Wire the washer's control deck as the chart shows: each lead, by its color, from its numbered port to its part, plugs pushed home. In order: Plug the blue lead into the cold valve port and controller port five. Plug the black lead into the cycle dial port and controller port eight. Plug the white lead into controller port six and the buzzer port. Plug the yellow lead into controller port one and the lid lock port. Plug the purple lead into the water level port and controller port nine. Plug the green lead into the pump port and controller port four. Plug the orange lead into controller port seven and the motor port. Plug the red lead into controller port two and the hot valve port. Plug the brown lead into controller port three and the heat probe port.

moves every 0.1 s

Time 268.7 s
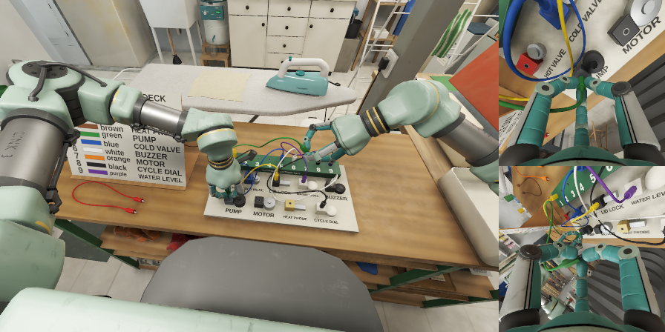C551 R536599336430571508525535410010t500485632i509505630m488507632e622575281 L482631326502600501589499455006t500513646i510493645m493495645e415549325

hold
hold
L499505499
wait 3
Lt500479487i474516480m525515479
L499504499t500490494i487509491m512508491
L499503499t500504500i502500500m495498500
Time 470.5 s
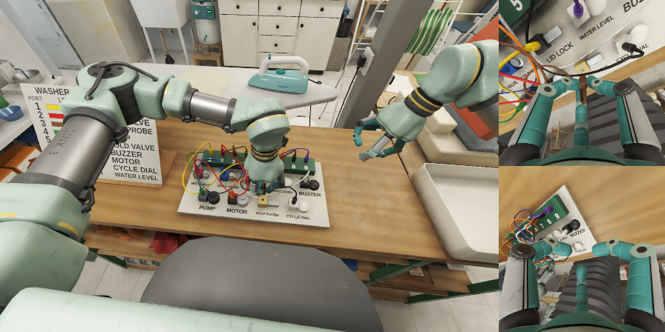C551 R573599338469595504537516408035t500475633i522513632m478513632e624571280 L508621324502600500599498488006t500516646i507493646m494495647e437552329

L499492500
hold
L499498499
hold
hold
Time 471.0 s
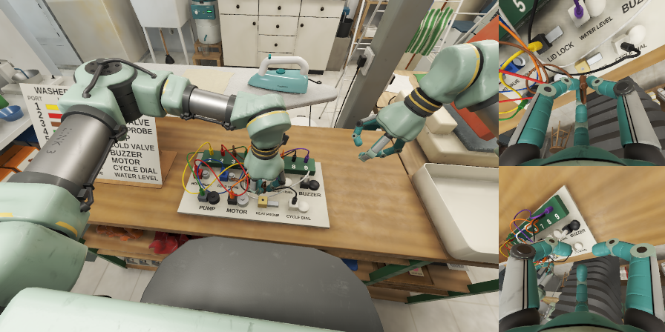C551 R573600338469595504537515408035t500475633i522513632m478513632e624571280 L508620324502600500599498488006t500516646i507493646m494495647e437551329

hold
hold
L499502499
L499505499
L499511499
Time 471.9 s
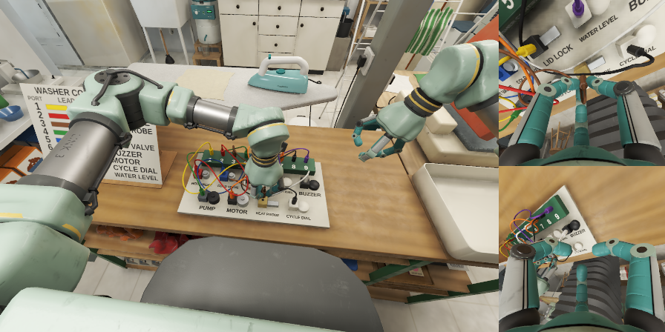C551 R573600338469595504537515408035t500475633i522513632m478513632e624571280 L508627324502600500599498488006t500516646i507493646m494495647e437555329

L499513499
L499512499
L499510499
L499510499t500479489i476516481m525516479
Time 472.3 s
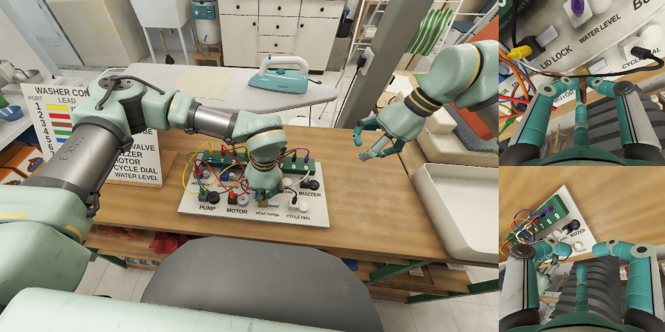C551 R573600338469595504537516408035t500475633i522513632m478513632e624571280 L508630324503600501599497488006t500516646i507493645m494495646e437558330

L499510499t500477487i473518478m528518476
Lt500474485i471519475m530519472
hold
hold
Lm530519473
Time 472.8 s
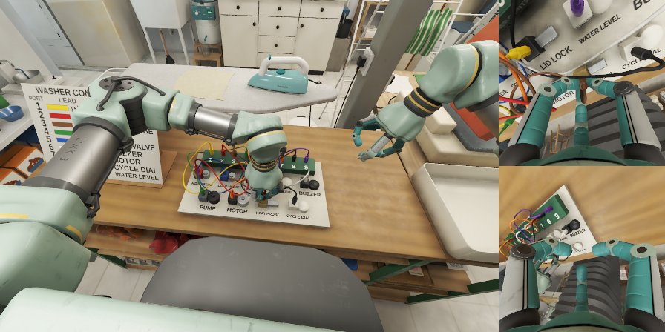C551 R573600338469595504537515408035t500475633i522513632m478513632e624571280 L508630324503600501599497488005t500515646i507493645m495495646e438558330

L498510499
L498511499
L498512499
L499513499
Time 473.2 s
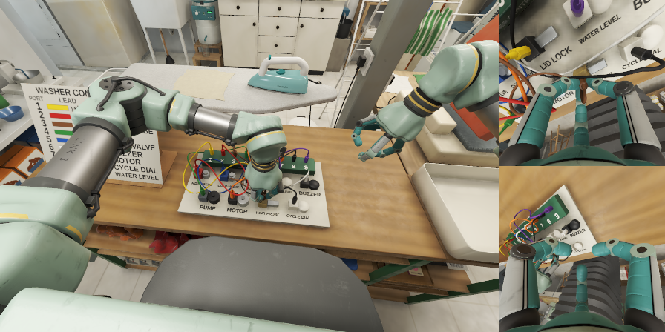C551 R573600339469595504537516408035t500475633i522513632m478513632e624571281 L508631325504600501599497488005t500515646i507493645m495495646e438558330

hold
hold
L501513500498500508500
L503513501496500514500
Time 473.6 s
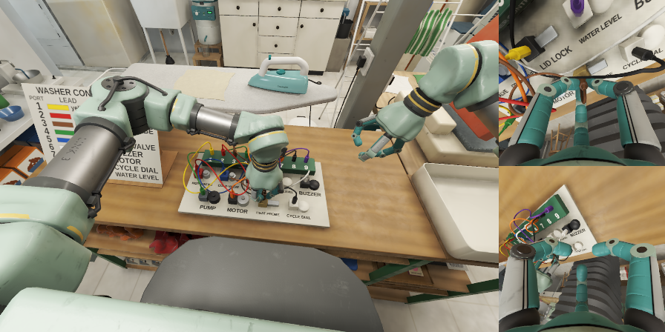C551 R573600339469595504537516408035t500475633i522513632m478513632e624571281 L509631325500600501599500488005t500515646i507494645m495495645e439558330

L502512502492500512500
L500512503489500502500
L496512503489499492500
L493513503492499486500
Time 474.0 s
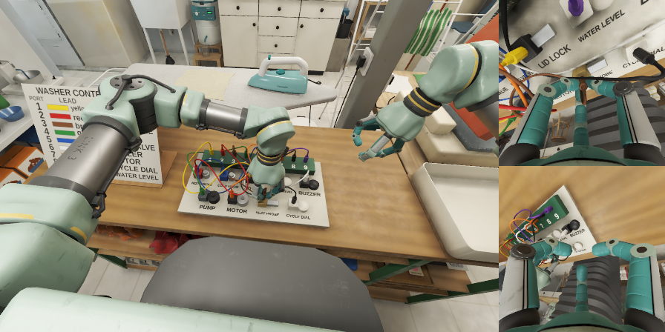C551 R573600339469595504537516408035t500475633i522513632m478513632e624571281 L508631325498599490599501488005t500515646i507493645m495495646e442558330

L492513501499499484500
L493513498505499485500
L494513495511499489500
L496512494514499493500
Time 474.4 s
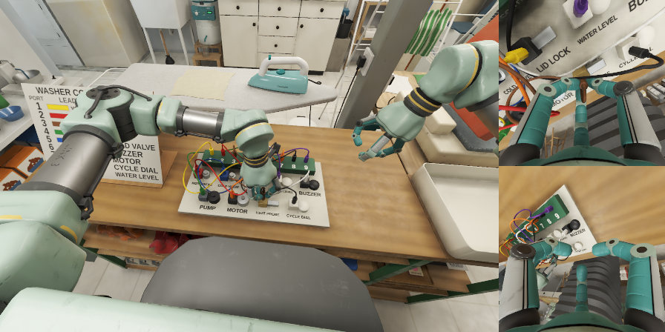C551 R573600339469595504537516408035t500475633i522513632m478513632e624571281 L507631325514599496598485488005t500516646i507494645m495495645e430562329

L499512493515499499500
L501511494515499505500
L503511495512499512500
L504507498508499516500
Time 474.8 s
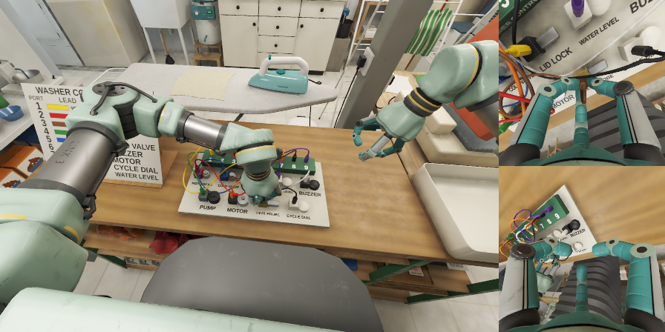C551 R573600339469595504537515408035t500475633i522513632m478513632e624571281 L508632324509599512599493487005t500515646i507493645m495495645e434560329

L505508499501499517500
L505508501494499516500
L504508503488499513500
L503508505486499507500
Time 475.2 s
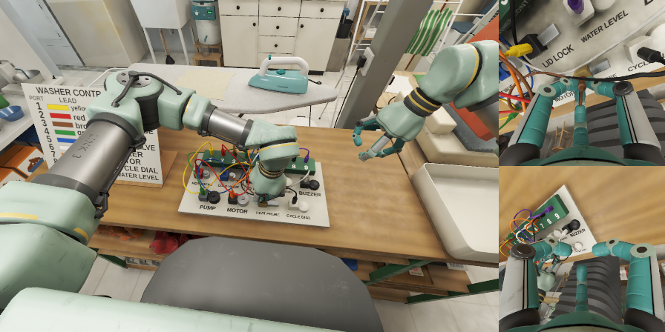C551 R573600339469595504537516408035t500475633i522513632m478513632e624571281 L508632324491599506599509488006t500513645i507491645m495493646e446556330

L499508504490500497500e490516499
L496508502496500488500e469522498
L495508501500500487500
hold
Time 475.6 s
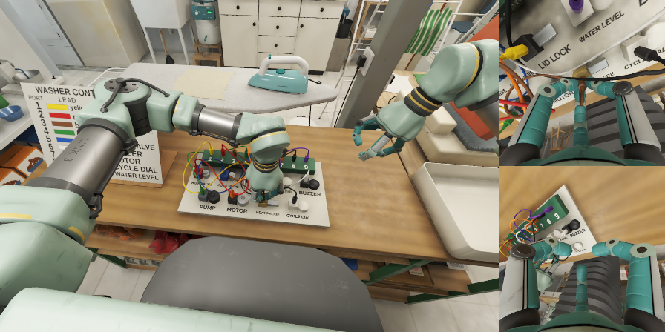C551 R573599339469595504537516408035t500475633i522513632m478513632e624571281 L508631324502600500599498488005t500514645i506491645m495494646e439559330

hold
hold
R499492490 L500507501t500477486i472520476m529520474
R497484480 L500506501t500483491i480515484m520515483
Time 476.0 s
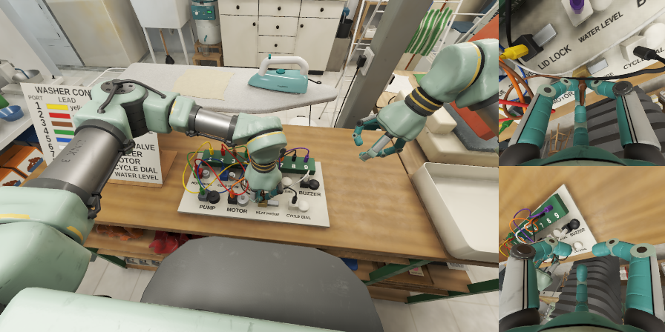C551 R573598337469595504537515408035t500475633i522513632m478513632e624571280 L508631324503600500599497488006t500514645i506492645m495494646e437560330

R495471463e511493487 L500504501t500497498i497505496m502505495
R494463452 L499503501t500506501i510498501m488497500
R494463452 L499502500t500507501i513497502m486496501
R495470460 L500500500t500506501i514497503m487496502
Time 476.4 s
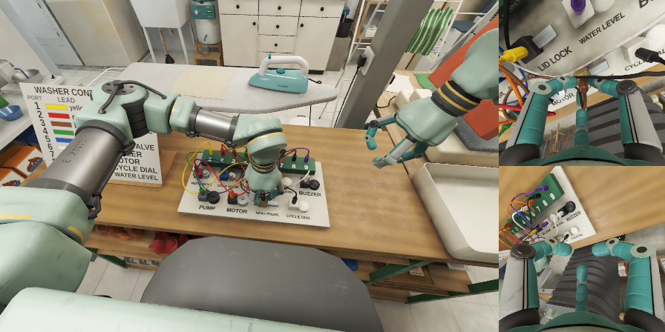C551 R571587322470595504537516408035t500475633i522513632m478513632e628567274 L508632324503600500599497488022t500520646i515490646m484491646e437560329

R496482475 L499497499m493497501
L499494499t500501500i502500500m499499500
L498488499t500499500
R498498499 L499481499t500503500i502499500m498499500
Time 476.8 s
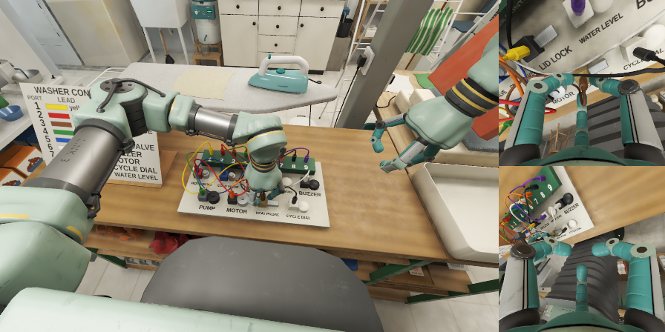C551 R571584318469595504537516408035t500475633i522513632m478513632e630565273 L508630324503600500599497488028t500522647i520489647m481489646e437559329

L499469499t500503500
L498458498
L490448497
L480444495
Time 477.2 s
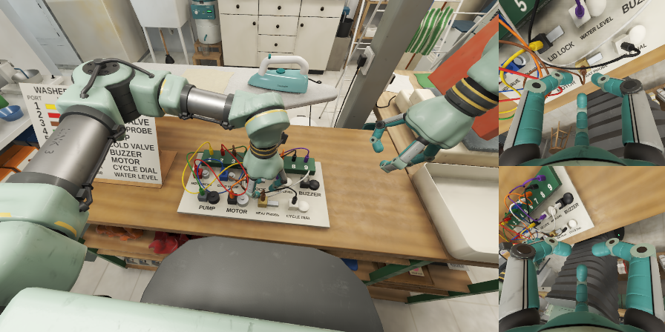C551 R571584318469595504537515408035t500475633i522513632m478513632e629565273 L506616323503600500599497488034t500525647i522488647m478488646e436551329

L464445492
L451448489
L441451487500500500500
L437453485
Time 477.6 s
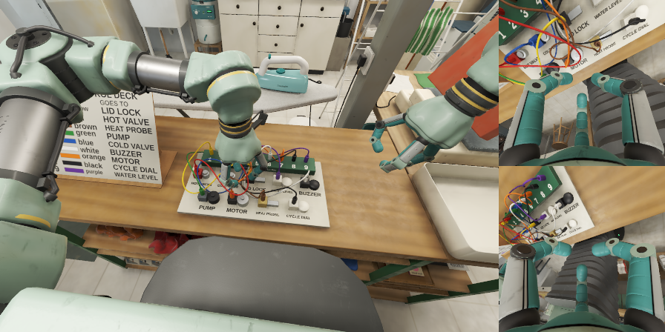C551 R571584318469595504537515408035t500475633i522513632m478513632e630565273 L491599320503600501599497488034t500525647i522488647m478488646e421538326

L437456485
L441460486
L452467489
L465476492
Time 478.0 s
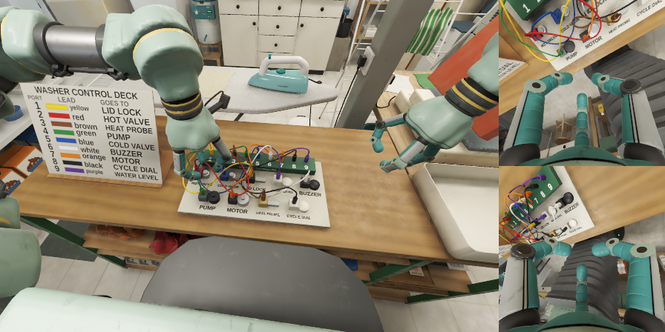C551 R571584318469595504537515408035t500475633i522513632m478513632e630565273 L472586316503600501599497488034t500525647i522488647m478488646e402530316

L480486495
hold
hold
hold
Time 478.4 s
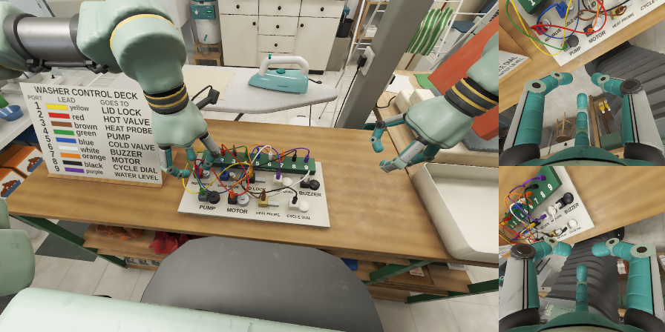C551 R571584318469595504537515408035t500475633i522513632m478513632e630565273 L469584316503600501599497488034t500525647i522488647m478488646e397528312

hold
hold
hold
hold
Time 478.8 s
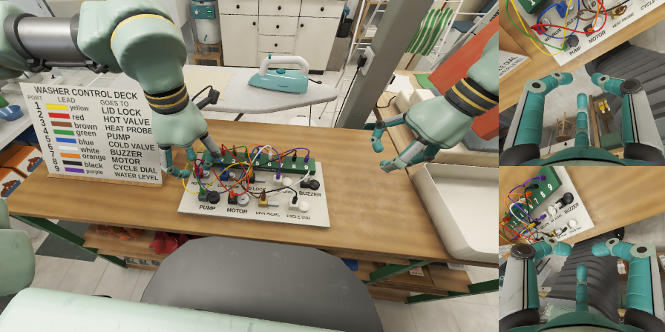C551 R571584318469595504537515408035t500475633i522513632m478513632e630565273 L469584316503600500599497488034t500525647i522488647m478488646e397528313

hold
hold
hold
hold
